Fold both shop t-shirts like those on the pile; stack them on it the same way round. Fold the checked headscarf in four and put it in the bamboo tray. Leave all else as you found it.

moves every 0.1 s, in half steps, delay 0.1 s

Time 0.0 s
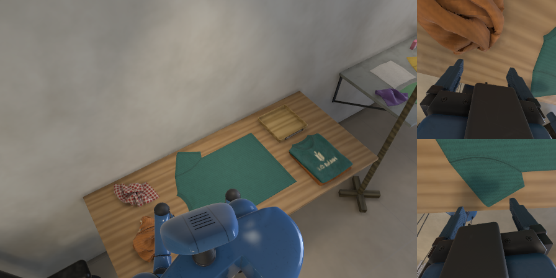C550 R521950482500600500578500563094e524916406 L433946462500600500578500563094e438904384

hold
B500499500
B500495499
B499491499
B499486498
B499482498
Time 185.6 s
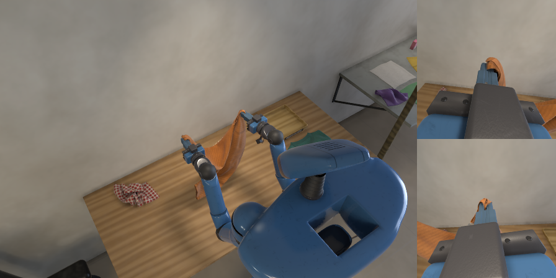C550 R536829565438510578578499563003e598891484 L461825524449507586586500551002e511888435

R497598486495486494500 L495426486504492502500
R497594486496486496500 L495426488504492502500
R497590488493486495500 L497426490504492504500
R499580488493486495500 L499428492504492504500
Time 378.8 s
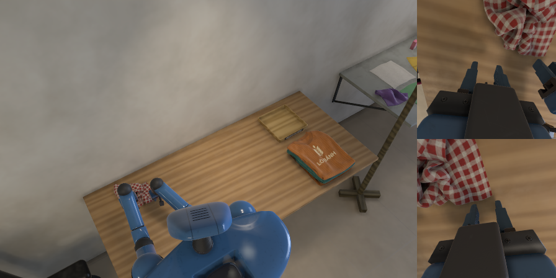C550 R410977533488597521585500552037e477930470 L375961507495599509585500553037e408928432

R495500509500514500500
R493500507500516502500
R491500509500516502500
R493500511500520500500
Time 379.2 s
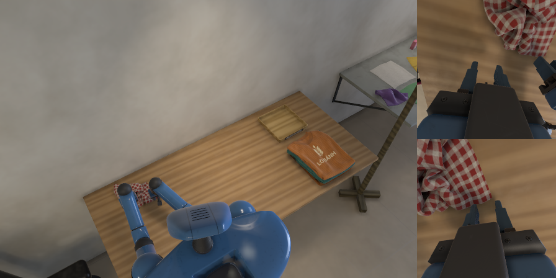C550 R408977535489597522590500544037e476928471 L375961507495599509585500553037e408928432

R493502511500524500500
R489504513500526502497
R489504513500528502500
R491504511500530502500
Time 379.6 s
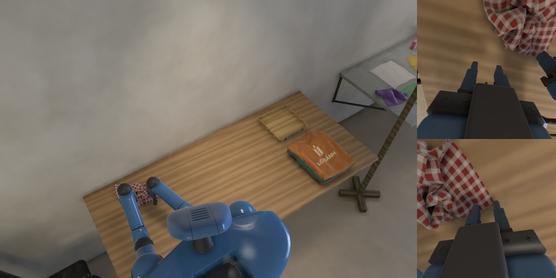C550 R406978537493597523596501528031e472924473 L375961507495599509585500553037e408928432

R493506509500530502500
R493506509500530502497
R495506507500528500500
R496508504500522500500
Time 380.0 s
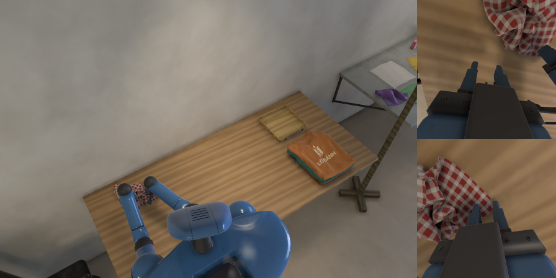C550 R404980540498597524600502502028e467916476 L375961507495599509585500553037e408928432

R498510502
R498510502
R498510502
R500508500
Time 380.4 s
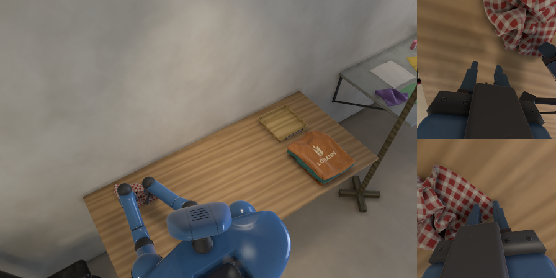C550 R404982540499597524600502495028e466914476 L375961507495599509585500553037e408928432

R500508500
R500508500
R498506500
R500508500
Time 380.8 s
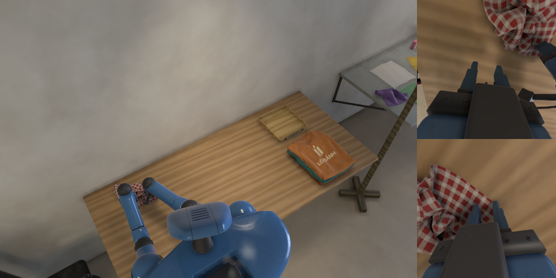C550 R404983541499597524600502495028e465913477 L375961507495599509585500553037e408928432

L500502500
hold
hold
hold
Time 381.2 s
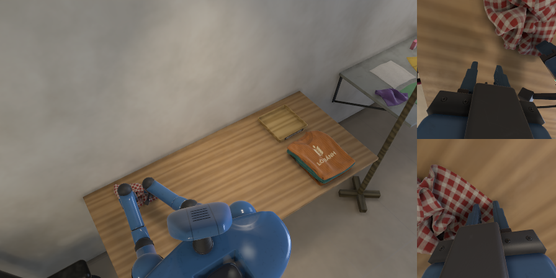C550 R404983541500597525600502495028e465912477 L375961507495599509585500553037e408929432

R498508500500502500495
R498508500500502502490
R498508500500500502490
R498508500498500500494
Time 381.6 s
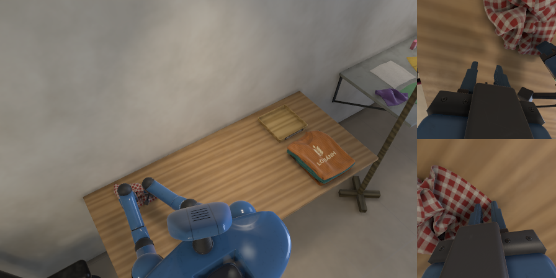C550 R403983541499597525600502494018e465911477 L375961507495599509585500553037e408929432

R498508498
R496508498500500500493
hold
R498508500500498502497
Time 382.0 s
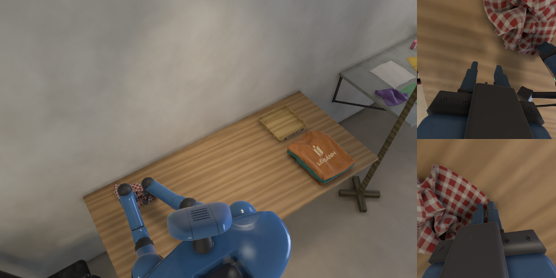C550 R403983541500597524600502494012e464909478 L375961507495599509585500553037e408929432

R498508500
R498508500500500500497
hold
R498508498
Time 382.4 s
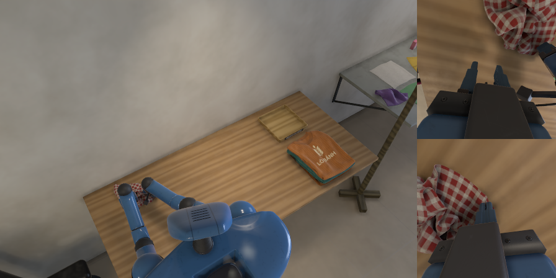C550 R402983541499597524600502495002e463908478 L375961507495599509585500553037e408929432

hold
R498508500
R498508500
hold
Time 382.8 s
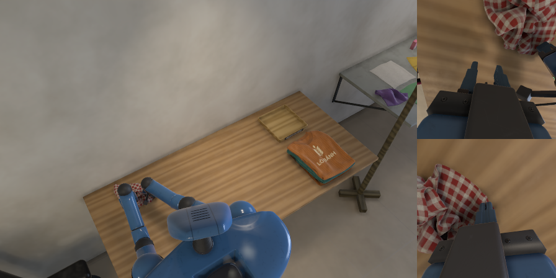C550 R402983541499597524600502495002e463907478 L375961507495599509585500553037e408929432

hold
hold
R502502498e500492500 L500494500e500494500
R502492498e500482500 L500484500e500484500
R500478500e500472500 L500474500e500472500
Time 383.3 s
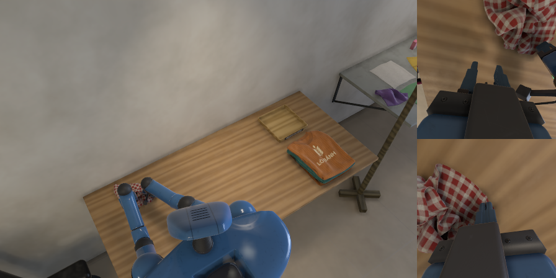C550 R401983541499597524600502495002e462905479 L375960507495599509585500553037e408928432

R500464500e500464500 L500464500e500464500
R502452500e502464498 L500454500e498458502
R502444498e506472495 L500446500e498454502
R502448498e504468498 L500448498e498456502
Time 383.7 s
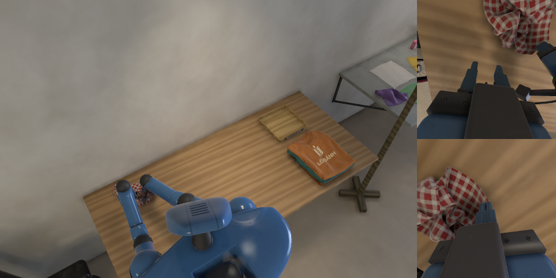C550 R401974541499597524600502495002e462898479 L375951507495599509585500553037e408920432

R500456500e500458500 L500456500e500458500
R500460500e498456502 L500460500e500460500
R500458500e500458500 L500458500e500460500
R500456500e500460500 L502456500e500460500
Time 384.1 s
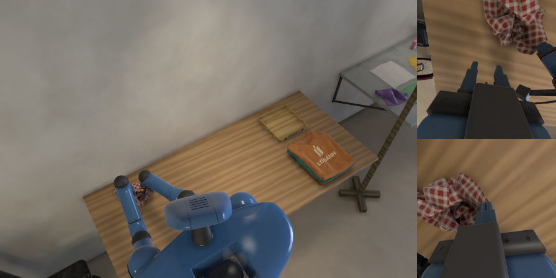C550 R401965541499597524600502495002e463890478 L374941507495599509585500553037e408911433

R502460500e500458500 L502460498e500460500
R502460500e500456500 L502460498e500460500
R500458500e500456500 L500458500e500458500
R500458498e500458500 L500458500e500458500
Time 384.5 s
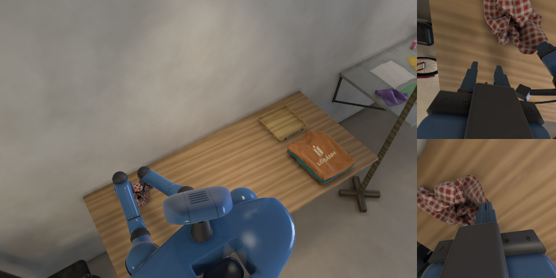C550 R401955541499597524600502495002e463881478 L375932507495599509585500553037e408902433

R500456498e500458500 L500456500e500458500
R500454500e500460500 L500456500e500458500
R502458500e500458500 L500458500e500460500
R502460500e500456500 L500460498e500458500
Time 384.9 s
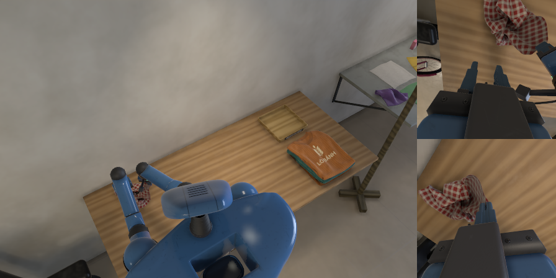C550 R401946541499597524600502495002e463872478 L375922507495599509585500553037e408892433

R500458500e500456500 L500458498e500458500
R500458500e500458500 L500458500e500460500
R500464498e498454502 L500464500e500462500
R500474498e494450505 L502474500e502466498
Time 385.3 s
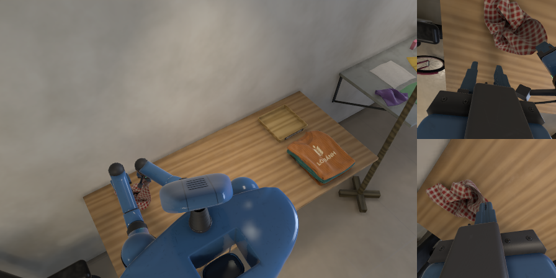C550 R401936541499597524600502495002e463860478 L374912507495599509585500553037e408881433

R500486500e496468502 L502486500e502480498
R502496500 L500496500
hold
hold
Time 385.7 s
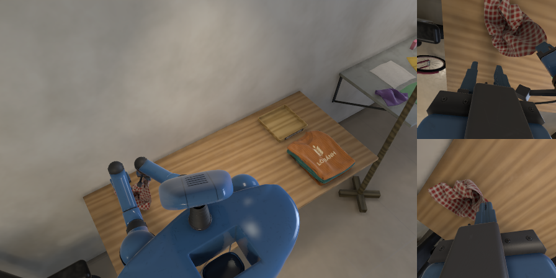C550 R402935541499597524600502495002e462856479 L375911507495599509585500553037e408878432

hold
hold
hold
R504486498502502504500 L499496490502502502500
R506474497503504506500 L498494484504506502500
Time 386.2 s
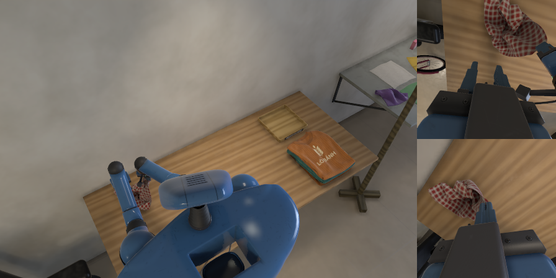C550 R402935541499597524600502495002e462856479 L375911507495599509585500553037e408878432

R510470495503506508500 L500494480506506501500
R510466495505506510500 L498494480506506501503
R512468495505506510500 L498496478506508501500
R510464495505508510500 L498494478508508503505
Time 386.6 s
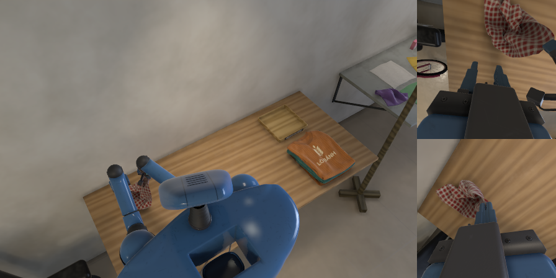C550 R403928540494596527599508491002e469869474 L374910503494599513587499549037e408882428

R510460495505508510500 L498494476508508503500
R512458495505508512500 L498492474508508503505
R514454495507510513500 L497492472508510503500
R516450494507510513500 L499494470508512503503
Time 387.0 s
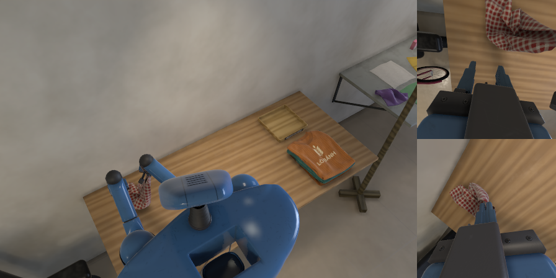C550 R405920539488594531597517486002e474876471 L373909498493598520590498543044e409887422

R516446494507510513500 L499492468510512503500
R518440494508510515500 L499492466510512503503
R517436492510512517500 L501492466513512505500
R519434492510514519500 L503492466513514505504
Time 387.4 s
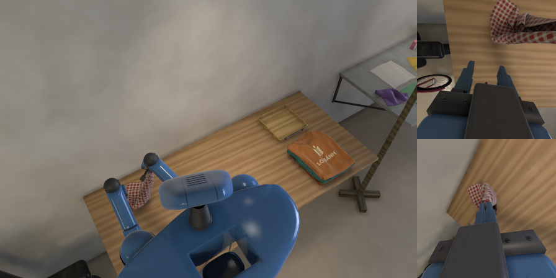C550 R409908538480590538594529480002e478882468 L373907491492596528594497534050e411892415

R519430492510514519500 L505492463513516505500
R521426492510514519500 L507492465515516505503
R521422492510514521500 L509492467517516504500
R521420492512516523500 L511492467517516504503
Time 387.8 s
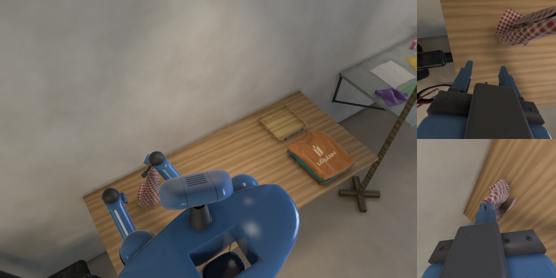C550 R413892536472583547586544473002e482886465 L374905483493592539597498523057e413898405

R522418494512516523500 L515494468515518505500
R523420492510514523500 L519494472516518502500
R523418492510512525500 L522494474516518500500
R524418494512510525500 L522494474516518498503
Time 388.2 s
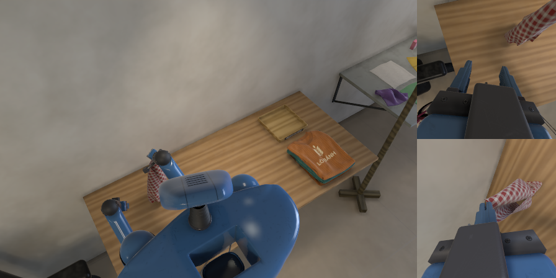C550 R418874535464573558573561469002e483887464 L377904477496586551600499510060e417902395

R524418494512508523500 L522496474516518498500
R521420492510508523500 L520496476516518498500
R521422492510508523500 L520496478514518497500
R521426492510508523500 L520496478514518497500
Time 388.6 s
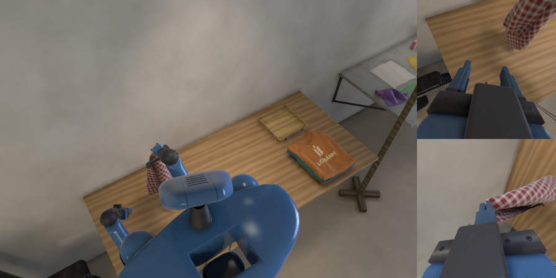C550 R423856533455560566558576470002e483887465 L382903471504579561600498496063e421904387

R520428494510508523500 L520496480514516497500
R520430494508508521500 L520496482514516499503
R518434494508508519500 L520498482512516499500
R518440494508506517500 L519498484512514497504
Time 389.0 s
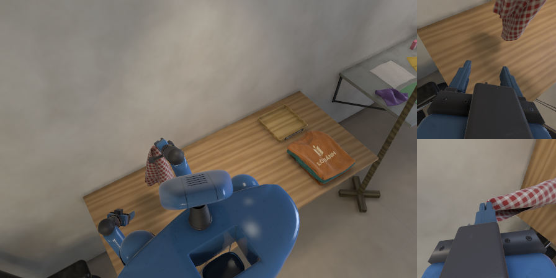C550 R428840531450547573542587473002e482885467 L386902467514572568598497482063e425906381

R516444494508506517500 L517498486512512497500
R516448494508506517500 L517498486510512499500
R514452495508506515500 L517498488508510499500
R512456497507506513500 L515498491508510499500
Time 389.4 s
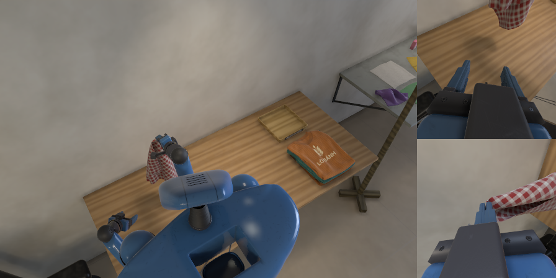C550 R431828530448536578528593476002e480883468 L390902463522566572596498472067e428906377

R512460497505504512500 L513500491508510499500
R512462497505504512500 L513500491508508497503
R510466497505504510500 L511500493506508497500
R508468495505504510500 L512500495506508499500
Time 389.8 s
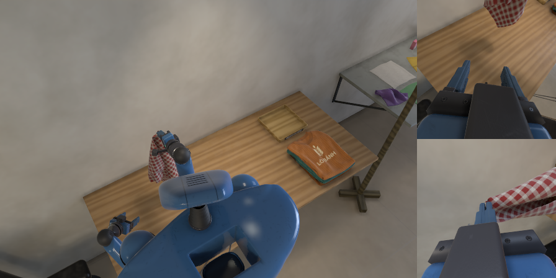C550 R434819529448528581519596479002e478880470 L393902461528561574594499466067e431906375

R508470495505504510500 L512500495506506499500
R508474497503502508500 L511498493504506500500
R506482499503502506500
hold
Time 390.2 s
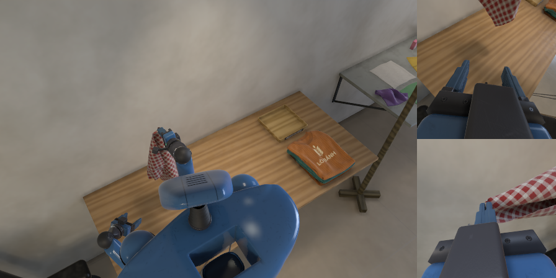C550 R436812529448521583511598482002e476878471 L396902460532558575592500460070e432906373

R500500500500500500500
L500500500
hold
hold
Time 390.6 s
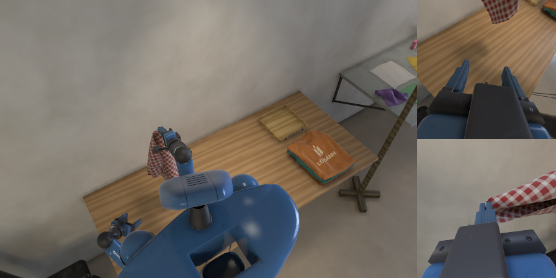C550 R436812529449521583511598482002e476878471 L396902460533558575592500460070e432906373

L500500500502500500500
hold
hold
hold
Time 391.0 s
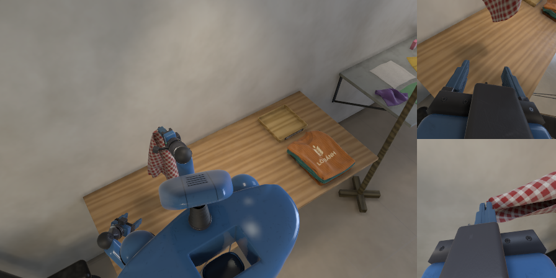C550 R436812529449521583511598482002e476878471 L396902460533557575592500460070e433906373

hold
hold
hold
hold
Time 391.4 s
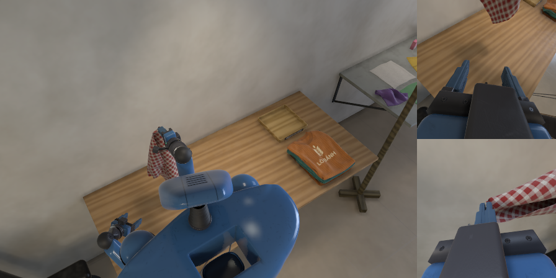C550 R436812529449521583511598482002e476878471 L396902460533557575592500460070e433906373

hold
hold
hold
hold
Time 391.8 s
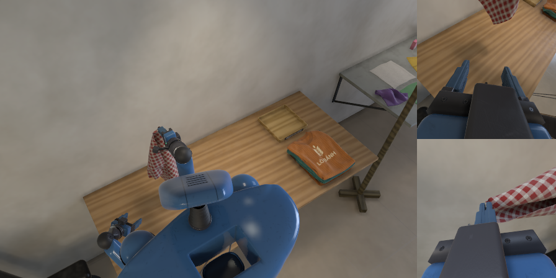C550 R436812529449521583511598482002e476878471 L396902460533557575592500460070e433906373

hold
hold
hold
hold
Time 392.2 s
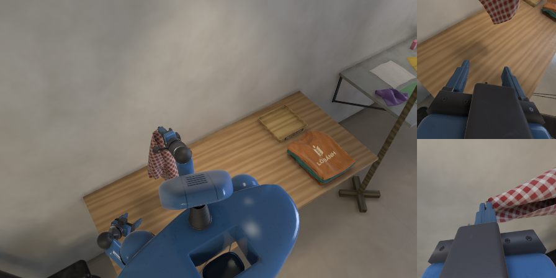C550 R436812529449521583511598482002e476878471 L396902460533557575592500460070e433906373

hold
hold
hold
hold
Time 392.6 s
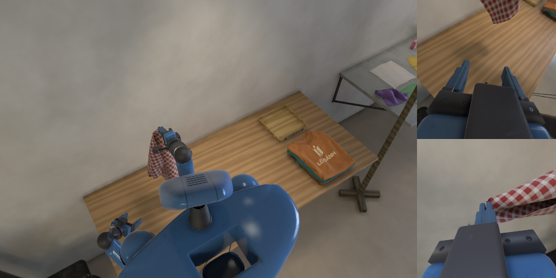C550 R436812529449521583511598482002e476878471 L396902460533557575592500460070e433906373

hold
hold
hold
hold
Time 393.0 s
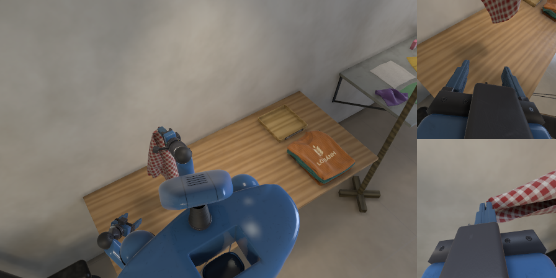C550 R436812529449521583511598482002e476878471 L396902460533557575592500460070e433906373

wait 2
B500499500
B499495500
B497489500
B495482500
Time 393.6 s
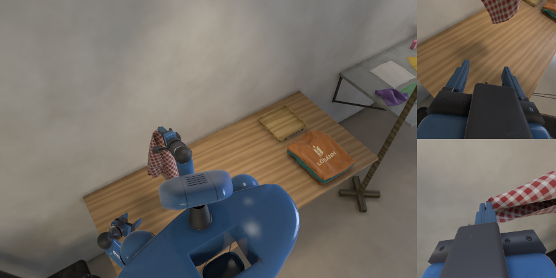C550 R436812529449521583511598482002e477878471 L396902460533557575592500460070e434906373

B494476501
B492470501
B490464501
B489460501
